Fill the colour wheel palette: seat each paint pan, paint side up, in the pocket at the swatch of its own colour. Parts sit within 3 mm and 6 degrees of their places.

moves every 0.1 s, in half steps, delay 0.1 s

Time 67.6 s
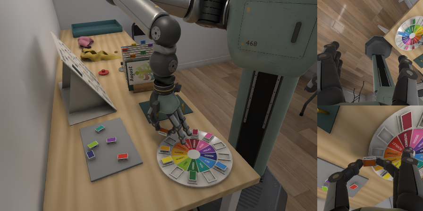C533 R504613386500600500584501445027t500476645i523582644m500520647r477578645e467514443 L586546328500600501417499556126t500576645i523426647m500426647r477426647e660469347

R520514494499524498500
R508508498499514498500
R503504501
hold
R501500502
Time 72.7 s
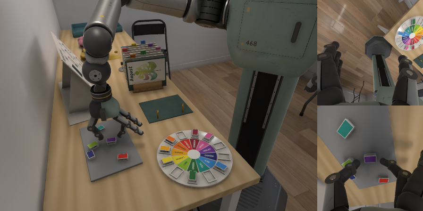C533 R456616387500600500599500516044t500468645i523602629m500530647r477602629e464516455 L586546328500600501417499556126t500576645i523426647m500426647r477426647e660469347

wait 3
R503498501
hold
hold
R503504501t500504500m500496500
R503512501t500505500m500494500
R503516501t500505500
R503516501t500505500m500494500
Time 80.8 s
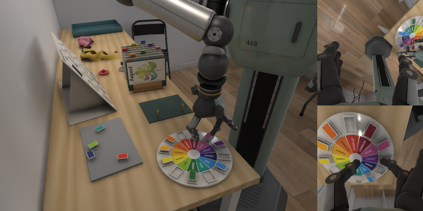C533 R530611379500600500591500542044t500468645i523602630m500530647r477598633e478510421 L586546328500600501417499556126t500576645i523426647m500426647r477426647e660469347

R393498505501492502500
R394498505501492502500
R392498504499490503500i500502498
R392498504498490501500e483502549
R394498505500490500500r500504496
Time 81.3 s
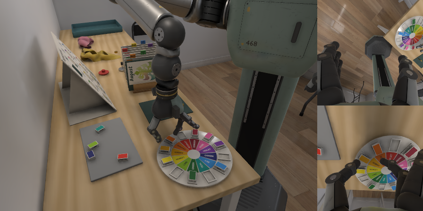C533 R498611380500600500586500550044t500468645i523601631m500530647r477598633e468511442 L586546328500600501417499556126t500576645i523426647m500426647r477426647e660469347

R394498505501490502500
R394498505499490503500
R392498504499490503500
R394498505498490501500r500504496
R396498504500492500500e500500500
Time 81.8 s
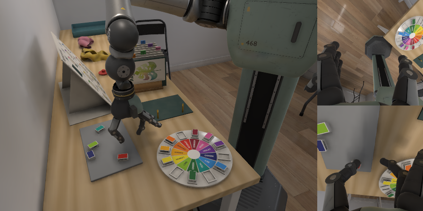C533 R471611381500600500582500557044t500468645i523601631m500530647r477598634e466512449 L586546328500600501417499556126t500576645i523426647m500426647r477426647e660469347

R398500503501492502500e504496487
R409508502499490503500e503506483
R428520503499490503500e498522483
R454522501499492503500r500504497e495528487
R473516500499494503500e496524488
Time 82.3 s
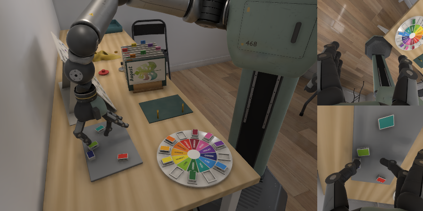C533 R445614381501600500577499564044t500468645i523601631m500530647r477597634e466514447 L586546328500600501417499556126t500576645i523426647m500426647r477426647e660469347

R490506503
R499500503r500504496
R503496501500500500500
Rr500504497
Rr500503498
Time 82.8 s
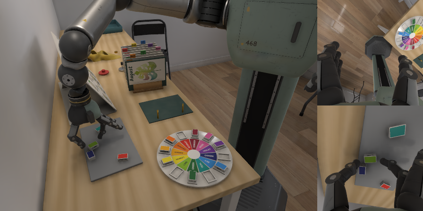C533 R441616382500600500575500566044t500468645i523601631m500530647r477599632e465517447 L586546328500600501417499556126t500576645i523426647m500426647r477426647e660469347

Rr500503497
hold
R504498500r500502498
hold
R504498500
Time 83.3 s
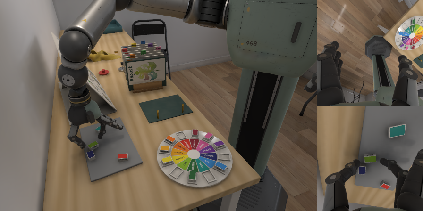C533 R442616381500600500575500566044t500468645i523601631m500530647r477600631e465517447 L586546328500600501417499556126t500576645i523426647m500426647r477426647e660469347

hold
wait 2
R501504502t500504500i500502498m500496500r500502498
R501512502t500505500m500495500
R501516502t500505500m500495500
R503516501t500505500m500495500r500502498
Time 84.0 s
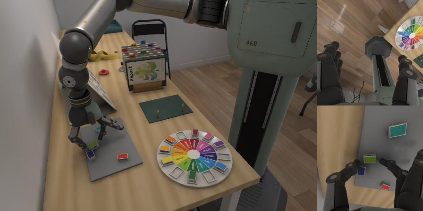C533 R442618381500600500575500566038t500471645i523600631m500527647r477601631e465518446 L586546328500600501417499556126t500576645i523426647m500426647r477426647e660469347

Rt500505500m500495500
R503500501t500505500m500495500
Rt500505500m500495500
Rt500502499m500497499
Rt500505498i500501499m500492497r500501499
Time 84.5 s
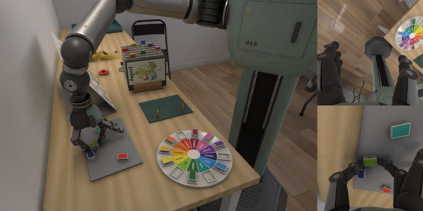C533 R442620381500600500575500566029t500476645i523600631m500522647r477600631e465519446 L586546328500600501417499556126t500576645i523426647m500426647r477426647e660469347

Rt500506498i500496503m500489496r500496503
R501488502i500494505m500490497r500493505
R503476501t500507498i500493505m500490497r500493505
R512462496500498500500i500496503r500496503
R525458492500496500500i500497502
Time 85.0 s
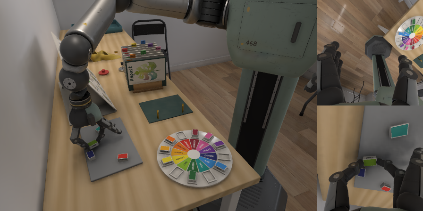C533 R442617381500600500575500566027t500477645i523592638m500521646r477589640e465517447 L586546328500600501417499556126t500576645i523426647m500426647r477426647e660469347

R545466483500496500500i500496503r500501499
R564480476500496500500
R578490469500496500500
R587496464500496500500i500499500
R592500464500496500500e514492461
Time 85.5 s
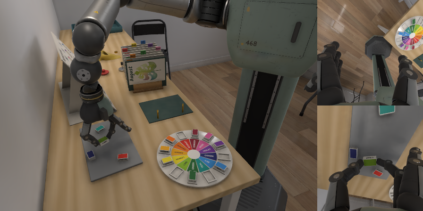C533 R455611376500600500572500569027t500477645i523588641m500521646r477585642e466514445 L586546328500600501417499556126t500576645i523426647m500426647r477426647e660469347

R594500463500494500500
R592498464500494500500
R592498464
R592498464499496498500
R594498463501494497500
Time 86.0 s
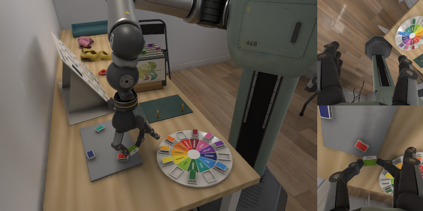C533 R479611365499600500570501572027t500477645i523583644m500521646r477585643e470513434 L586546328500600501417499556126t500576645i523426647m500426647r477426647e660469347

R592498464e533496438
R590502465500496500500
R578508469498494501500
R564516476499494498500
R542518485499496498500
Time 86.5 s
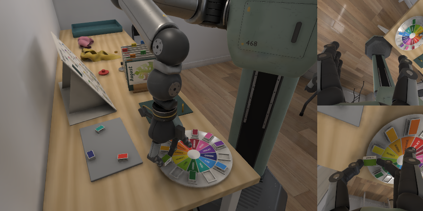C533 R505612355499600500566500576027t500477645i523583644m500521646r477585643e480514417 L586546328500600501417499556126t500576645i523426647m500426647r477426647e660469347

R523516493
R510510497
hold
R501500502
R499500503500498500500
